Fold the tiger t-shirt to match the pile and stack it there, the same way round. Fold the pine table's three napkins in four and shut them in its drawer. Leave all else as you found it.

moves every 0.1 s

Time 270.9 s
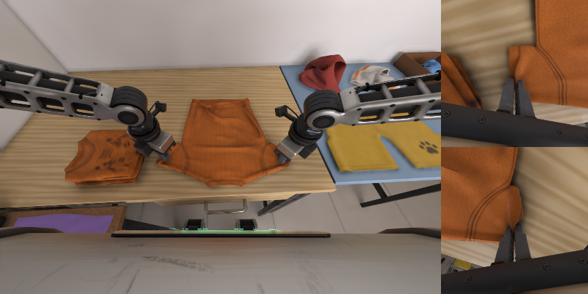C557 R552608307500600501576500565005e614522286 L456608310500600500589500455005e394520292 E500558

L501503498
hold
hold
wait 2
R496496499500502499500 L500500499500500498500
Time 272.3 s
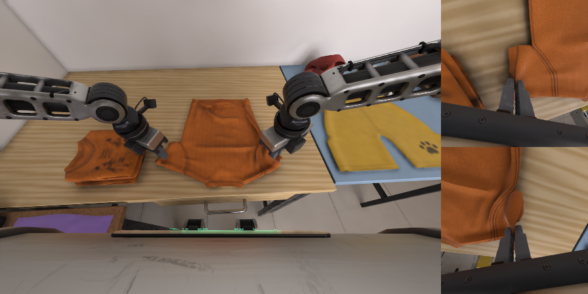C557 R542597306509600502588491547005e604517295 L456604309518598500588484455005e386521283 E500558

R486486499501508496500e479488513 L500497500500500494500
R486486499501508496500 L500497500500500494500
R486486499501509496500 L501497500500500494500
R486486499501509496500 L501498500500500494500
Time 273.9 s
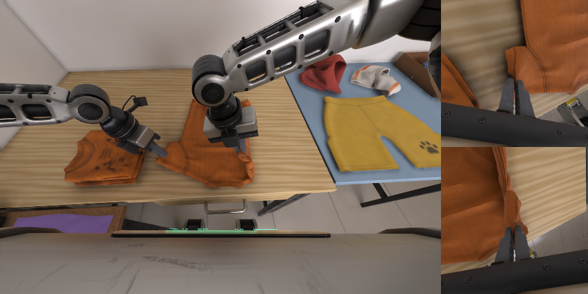C557 R516589305534594498594466493005e565510310 L457602309534594500584470455005e381524274 E500558

R485511499501509496500
R486512499501509496500
R487511499502509497500
R487511499501508497500
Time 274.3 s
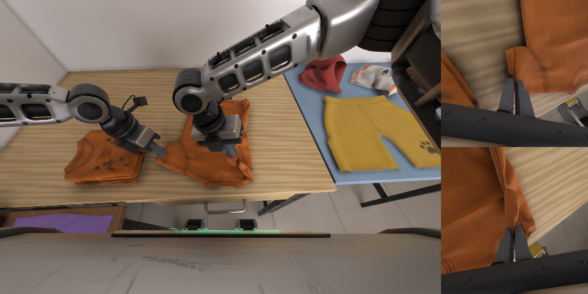C557 R509594304539592494590461480005e555513311 L457602309534594500584470455005e381524274 E500558

R487511500501508497500
R488510500501507497500
R488509499501507497500
R489510499501507497500
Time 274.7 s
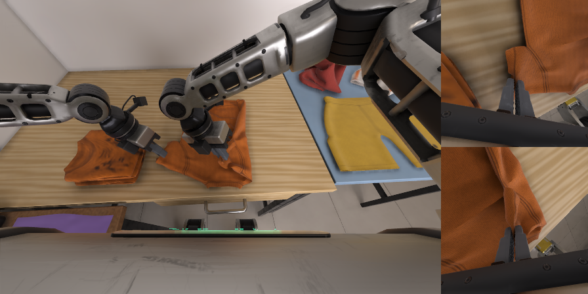C557 R504599304543590491585457469005e547518311 L457602309534594500584470455005e381524274 E500558

R490509499501506497500
R490508499501506498500
R491507499501506498500
R495505500
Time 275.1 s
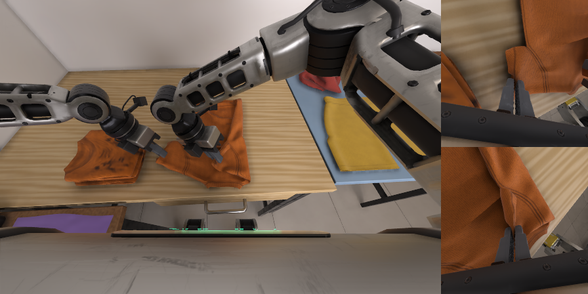C557 R500602304545588488580454462005e541522311 L457602309534594500584469455005e381524274 E500558

R498502500
R500500500501500500500
hold
hold
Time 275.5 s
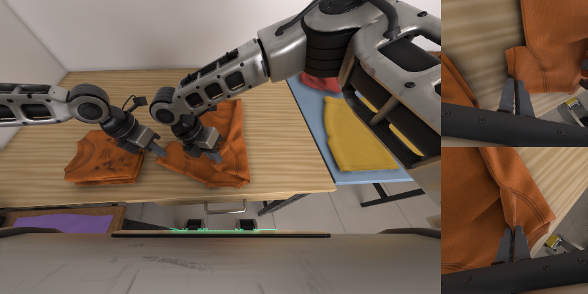C557 R500602304545588489580454461005e540522310 L457602309534594500584469455005e381524274 E500558

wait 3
R501503501
R502505501
R502505500
R501503500500500500504
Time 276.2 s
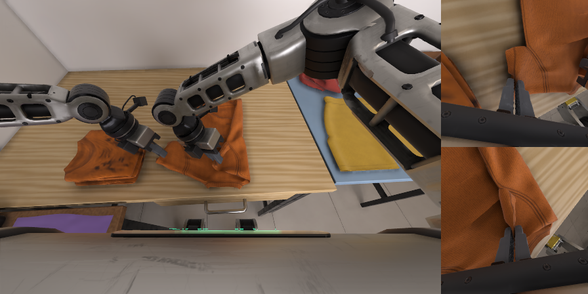C557 R501604304545589489580454461005e540523311 L457602309534594500584469455005e381524274 E500558

hold
R499500500500500500507
R499499500
R499498500500500500507
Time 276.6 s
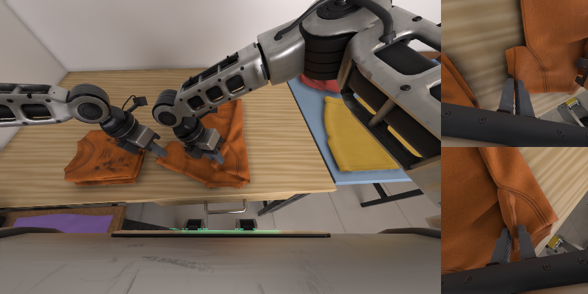C557 R500604304545588489580454461015e540523310 L457602309534594500584469455005e381524274 E500558

R498497501
R497497501
R496496502
R495495502
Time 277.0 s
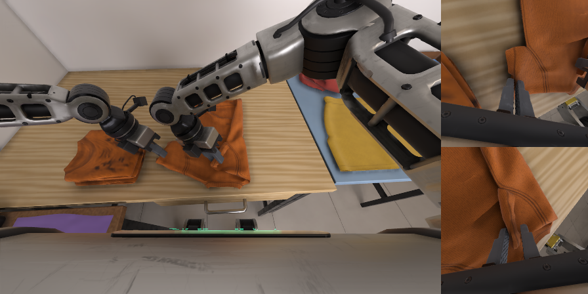C557 R499602305545588489580454461022e540523310 L457602309534594500584469455005e381524274 E500558

R494493503
R494492503
R494490502
R493489502e495493498
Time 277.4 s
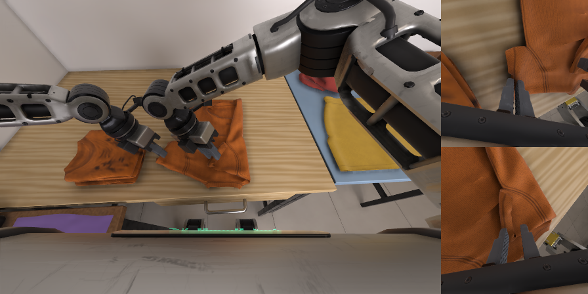C557 R497599306545588489580454461022e538521310 L457602309534594500584469455005e381524274 E500558

R493487502e495492498
R494486502e496492498
R496487502e496492498
R497489503499499500500e499494499 Le501496501
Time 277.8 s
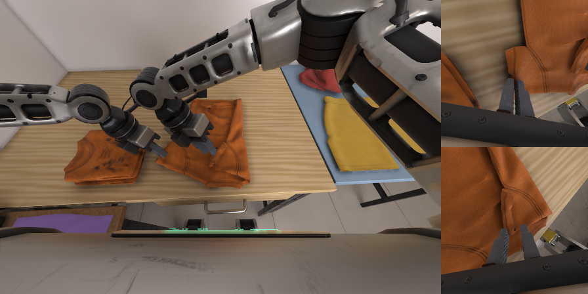C557 R494593307545588489580454461022e536517309 L457602309534594500584469455005e381524274 E500558

R498491504498494502500
R501494505498488504500
R503495506498485505500
R504495506498485505503
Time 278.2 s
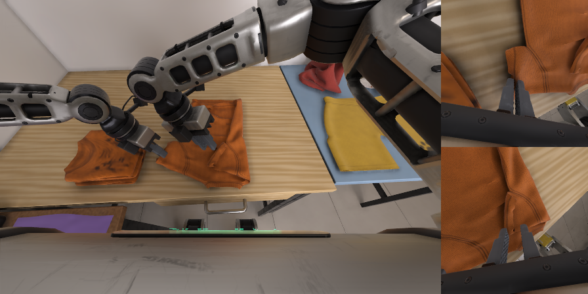C557 R494590309542590493587457475022e539516309 L457602309534594500584469455005e381523275 E500558

R506495507498485505500
R508495508497485505500
R510495508497485505500
R511496508498486506500
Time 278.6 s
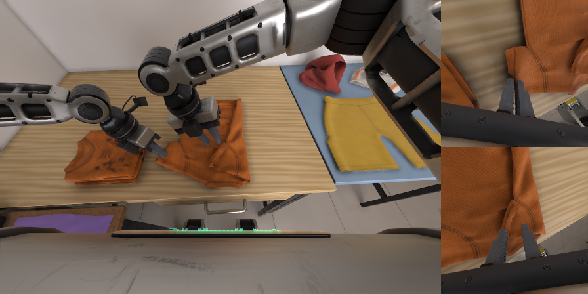C557 R498588312536593498593464498025e546514311 L457602309534594500584469455005e381523275 E500558

R513496509498486506500
R515496510497485505500
R516496511497485505500
R518496511498485505500
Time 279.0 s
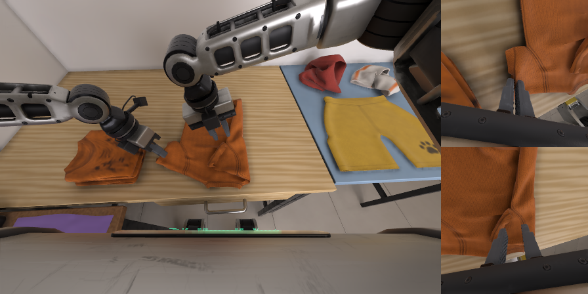C557 R504586316528596502594472520025e558513311 L457602309534594500584469455005e381523275 E500558

R521497512498485505500e530495497
R522497512498485505503
R524497512497486505500
R526497513497486505500 L500500500
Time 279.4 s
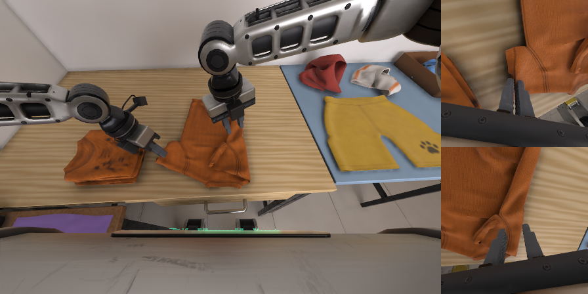C557 R514584322519598504589481542028e572511309 L457602309534594500584469455005e381523275 E500558

R528498514498485505500
R529498514498485505500
R531498514497485505500
R533499515497485505500
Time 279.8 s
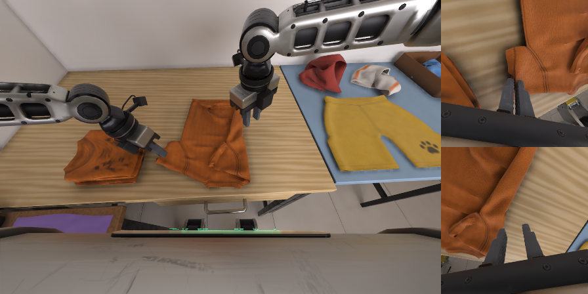C557 R526583328510599503578490561028e588513305 L457602309534594500584469455005e381523275 E500558

R535499516498485504500e531502484
R536499516498485504503e529502483
R538499516498485505500e528505482
R537500515498486505500
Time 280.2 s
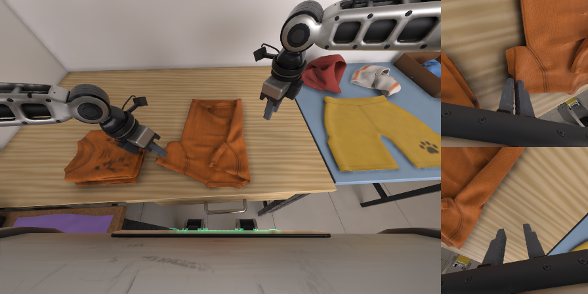C557 R542583335503600501563497578031e601515297 L457602309534594500584469455005e381523275 E500558

R524500510499491503500
hold
hold
hold
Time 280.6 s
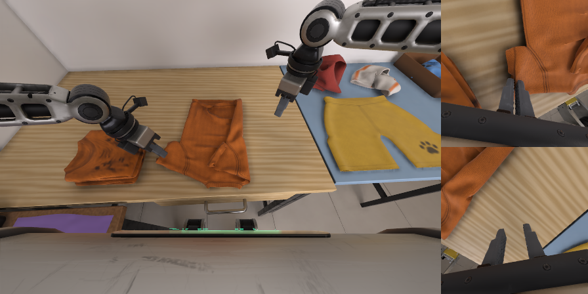C557 R548583337500600500556500583031e605517294 L457603309534594500584469455005e381523275 E500558

hold
hold
L503499500500498502500
L506498500499496504500
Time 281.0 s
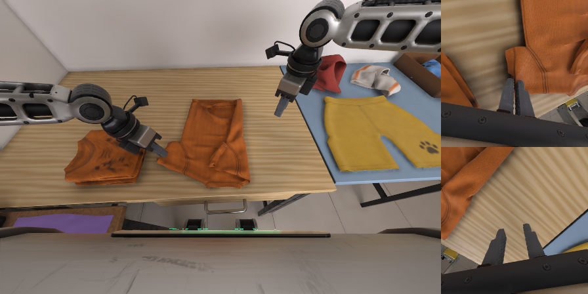C557 R548583337500600501557500582031e605517294 L458602309532595501585471457005e381523276 E500558

L508497499499496505500
L509495499499496505500
L510494500500495505500
L510493500500495505500
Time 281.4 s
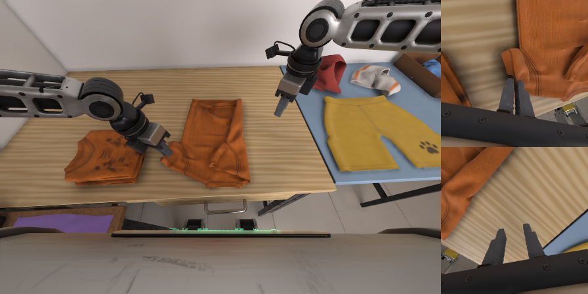C557 R548583337500600501557500582031e605517294 L462600309525597502590477463005e385520281 E500558

L510493499500494505500
L510492499499494506500
L512489499499494506500
L513487500499494506500
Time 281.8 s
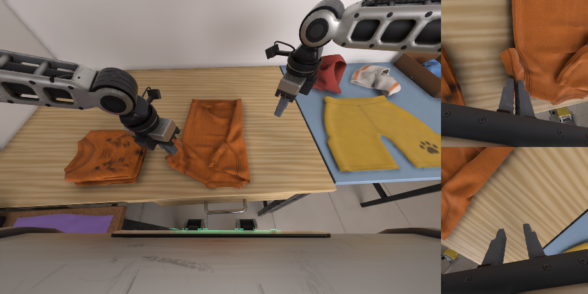C557 R548583337500600501557500582031e605517294 L467596309516599503595485472005e391517288 E500558

L514486499500494506500
L514486499500494506500
L514485499499493507500
L514485500499493507500
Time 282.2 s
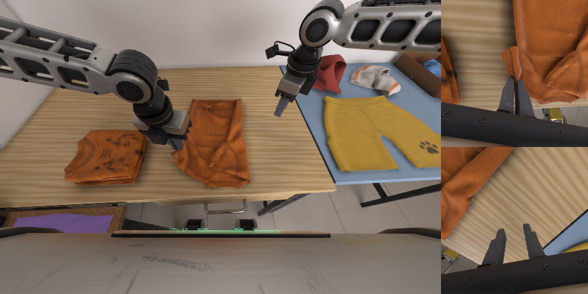C557 R548583337500600501557500582031e605517294 L473589308506600503598495482005e401511296 E500558

L515486500499493507500e528484515
L515487499499493507500
L515489499499494507500
L515492500500494507500
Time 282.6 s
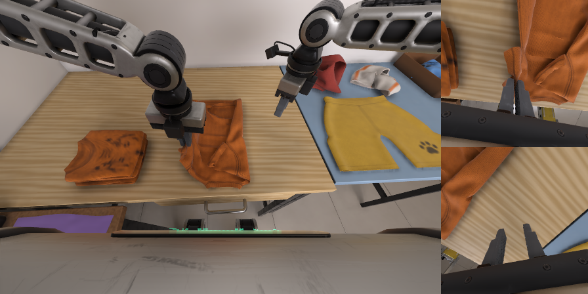C557 R548583337500600501557500582031e605517294 L479584308495600502599506492005e413505302 E500558

L515498500500493507500
L515502499499493506500
L515506499499493506500
L515509499499493507500
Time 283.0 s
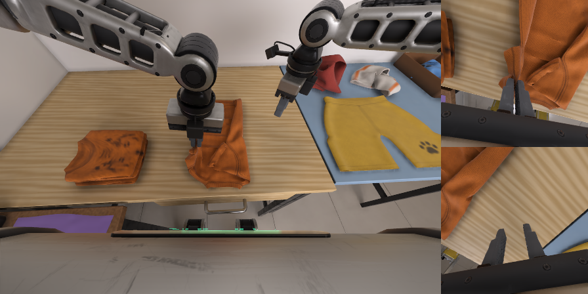C557 R548583337500600501557500582031e605517294 L486586308484599500599516502005e426504307 E500558

L514511500500493507500
L514511500500493507500
L514511499499494507500
L514511499499494506500
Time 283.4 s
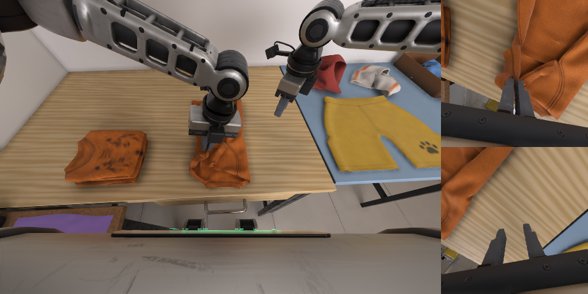C557 R548583337500600501557500582031e605517294 L492590308474596497596526512005e439507310 E500558

L514512499500494506500
L513511500500494506500e527508502
L513510500500494506500e526508501
L512510499500494506500e525508500
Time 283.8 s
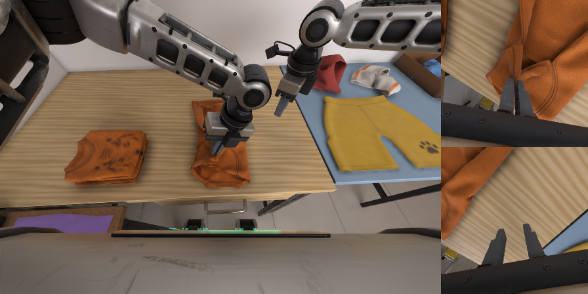C557 R548583337500600501557500582031e605517294 L498595307465593494591535521005e451511311 E500558

L512511499500494505500
L512510499499495505500
L511509500499495505500
L511509500500495505500
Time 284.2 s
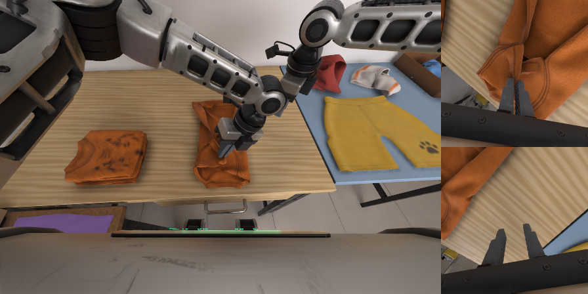C557 R548583337500600501557500582031e605517294 L503599307458590490586543528005e461516311 E500558

L510508499500496504500
L509507499500496503500
L505504500500498502500
L501502500500499501500
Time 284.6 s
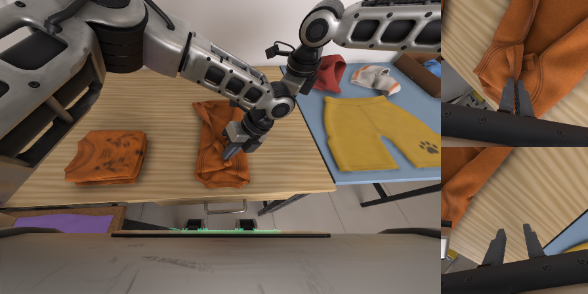C557 R548583337500600501557500582031e605517294 L506602307455588488583547531005e467520310 E500558

hold
L500500500
hold
L500502500
L500504500
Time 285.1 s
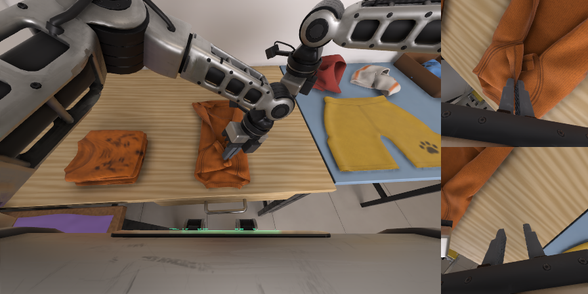C557 R548583337500600501557500582031e605517294 L506602307455588487583547532005e467520310 E500558

L500505500
L500503500500500500504
hold
L501500501500500500508
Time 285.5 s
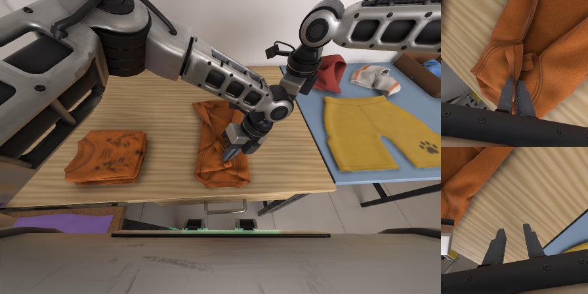C557 R548583337500600501557500582031e605517294 L506604307455588487583547532015e467521310 E500558

L501499501
L502498500500500500507
L502497500
L502497501
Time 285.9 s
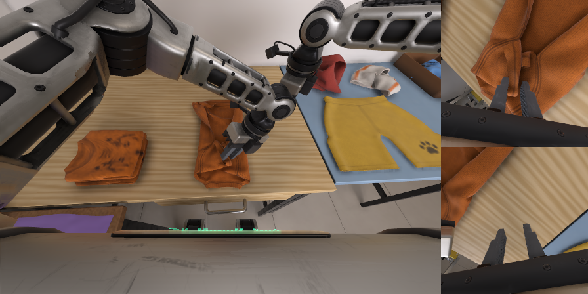C557 R548583337500600501557500582031e605517294 L507603307455588487583547532021e467521310 E500558

L503496502
L505494502
L507493502
L507492502
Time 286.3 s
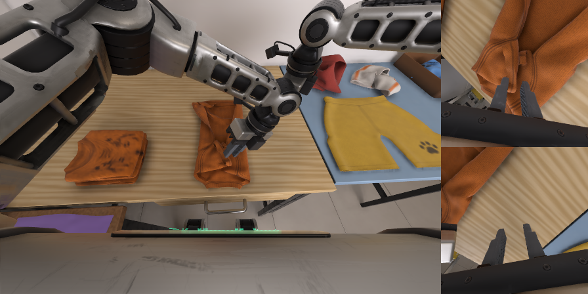C557 R548583337500600501557500582031e605517294 L509600308455588487583547532021e469520309 E500558

L507490502
L507488502
L507486501
L506486501
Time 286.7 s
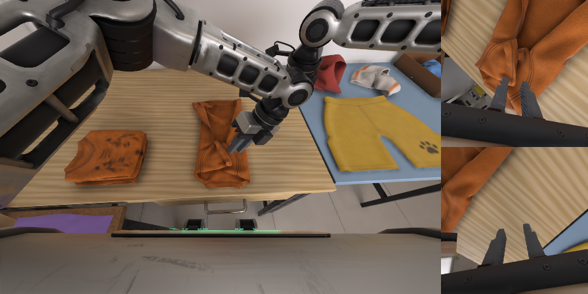C557 R548583337500600501557500582031e605517294 L512594309455588487583547532021e470518308 E500558

L505488502e504491497
L504490502500501500503
L502493503500503498500
L500496505500504496500
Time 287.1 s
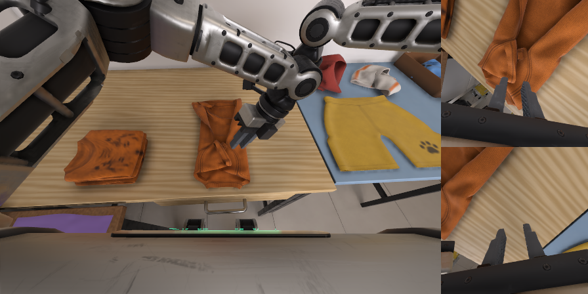C557 R548583337500600501557500582031e605517294 L513590310456589489584545529024e471515308 E500558

L498498507500505495500
L497498508500506494503
L496497510500506494500
L495497511500505495500
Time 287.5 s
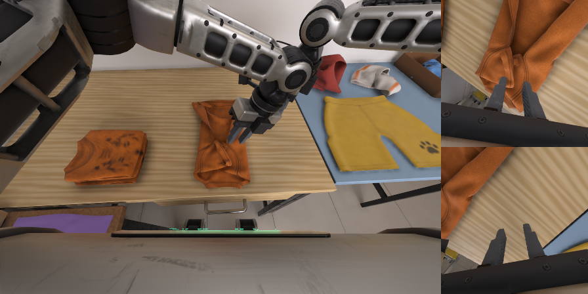C557 R548583337500600501557500582031e605517294 L512589314463593492590538522027e466513309 E500558

L494498513500505495500
L493498514500506494504
L491498515500506494500
L490499517500505495500
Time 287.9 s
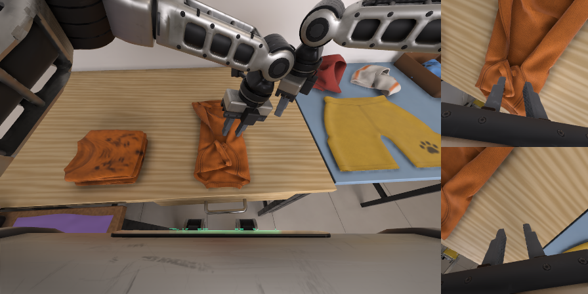C557 R548583337500600501557500582031e605517294 L508588320471596495594530514031e458512310 E500558

L488499519500505495500
L487499520500506495504
L486499521500506495500
L485499522500505495500e481499501
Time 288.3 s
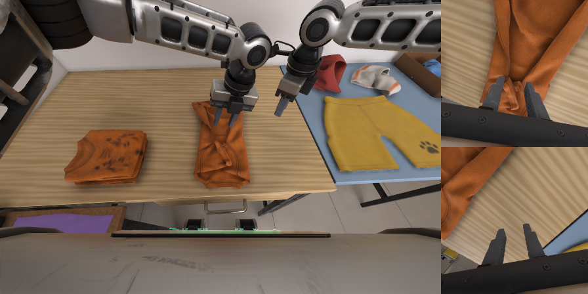C557 R548583337500600501557500582031e605517294 L503588329478597497597522506035e450513312 E500558

L483499524500505494500e479498500
L481498525500506494504
L480499527500506495500
L479500528501505495500
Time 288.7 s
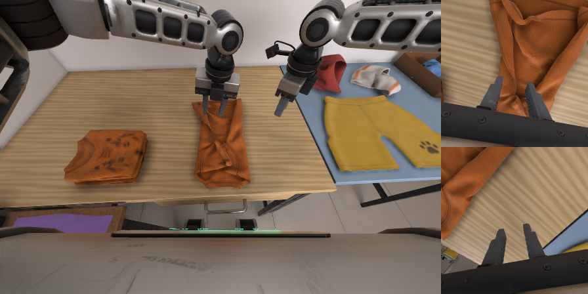C557 R548583337500600501557500582031e605517294 L494588341486599498599514497039e441513311 E500558

L477500529501505495500
L476499529500506495504
L475499531500506495500
L473500532500505494500
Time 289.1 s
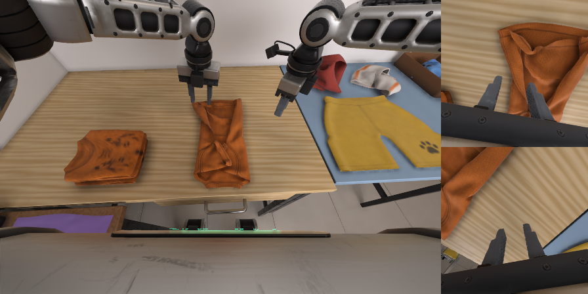C557 R548583337500600501557500582031e605516294 L484587354494600499599506489043e432516311 E500558

L471500533500505494500e487506498
L472500532500505495500
L483500520
L494501506501501499500
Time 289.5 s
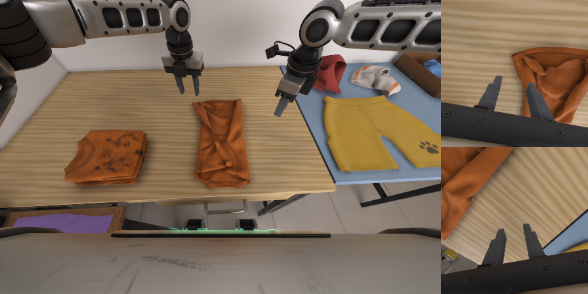C557 R548583337500600501557500582031e605517294 L474588364500600499599500483043e429519310 E500558

L500500500501501500500
hold
hold
L502507501500495499500
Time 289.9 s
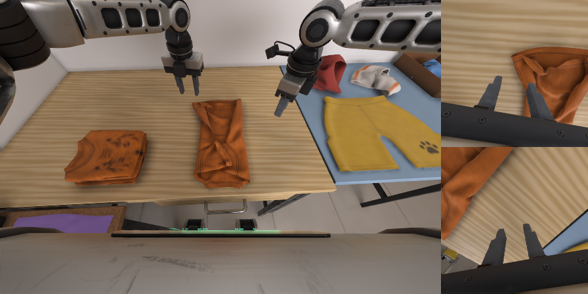C557 R548583337500600501557500582031e605517294 L474588364500600500599500484043e428519310 E500558

L504514502500490498500
L504517503500489498500
L503516503500489498500
L502514502500489498500
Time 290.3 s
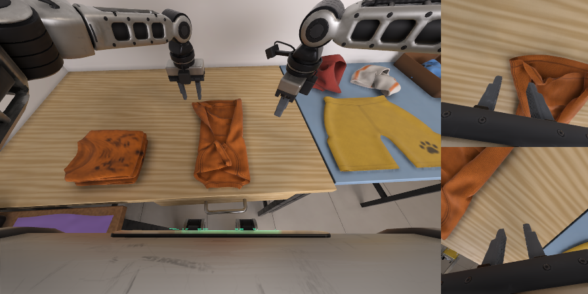C557 R548583337500600501557500582031e605517294 L476595366503600500600497500043e429523311 E500558

L503514502501489498497
L503513502501489498497
L503512502500489497500
L502511502500489497500
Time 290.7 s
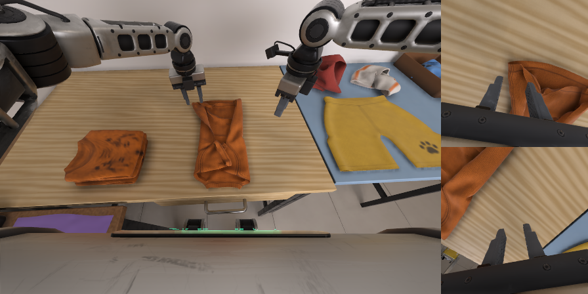C557 R548583337500600501557500582031e605517294 L477600366507600501598493517040e430527311 E500558

L501510501501489498500
L501509501500489498500e499501499
L501508501500490498500
L501507501500494499500
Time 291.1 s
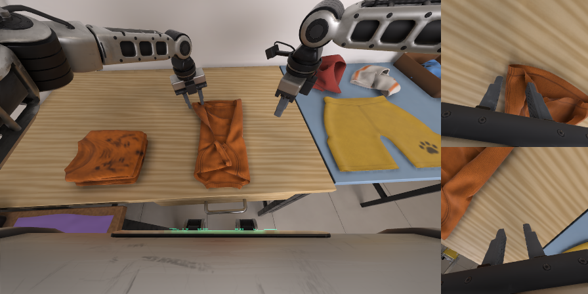C557 R548583337500600501557500582031e605517294 L477604367509600503594490532040e429528311 E500558

L500507499500498499500
L500506500
L500505500
L500505500
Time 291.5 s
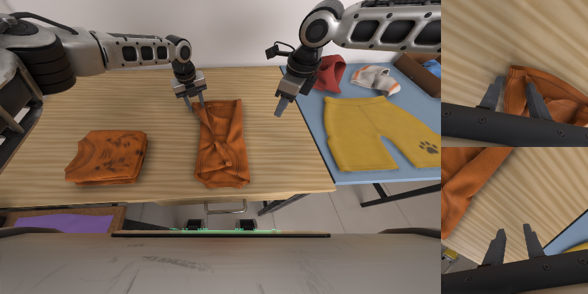C557 R548584337500600501557500582031e605517294 L477607367510599503594489533040e429530311 E500558

L500505500
L500505500
L500503500
hold
L500503500500500500495
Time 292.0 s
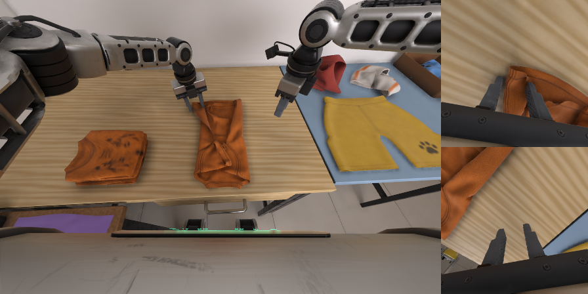C557 R548583337500600501557500582031e605517294 L477608367510599503594490533040e430531311 E500558

hold
hold
hold
L501503500500500500494
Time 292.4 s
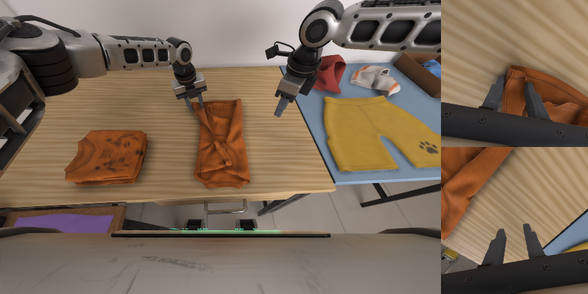C557 R548583337500600501557500582031e605517294 L477608367510599503594490533030e430531311 E500558

hold
L502502500500500500496
hold
L503502500500500499495
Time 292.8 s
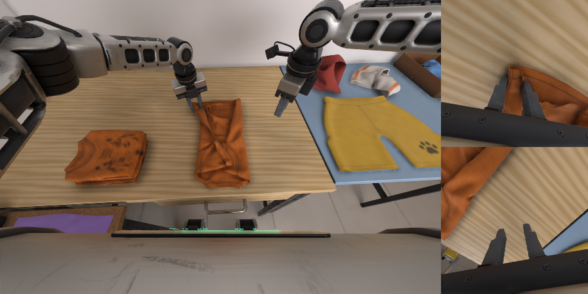C557 R548583337500600501557500582031e605517294 L478608367509599503594490533021e430531311 E500558

L503502501
L503502501500500500495
L503502501
L502502501500500500496
